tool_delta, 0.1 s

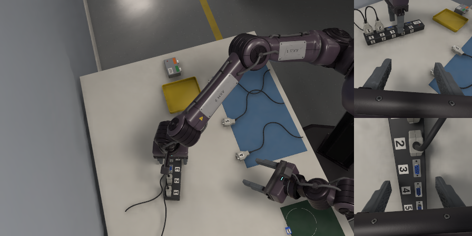R -93 1189 459, 1 100 -1, -100 1 5, 73. L 161 1084 374, -72 51 48, 55 0 83, 70. Camera 1236, -6 88 46, 100 7 0

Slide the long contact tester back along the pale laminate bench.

R480495455500499500500 L500500500
